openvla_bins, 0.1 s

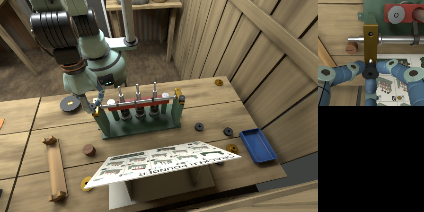R -233 -2 530, -1 67 74, 95 24 -20, 19, tips 0 -18 146, 14 9 146, -15 9 146. Base. Camera 685, 4 -57 -82

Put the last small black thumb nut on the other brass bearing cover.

128 129 129 129 128 128 8 128 128 128 128 128 128 128 128 128 128 128 128
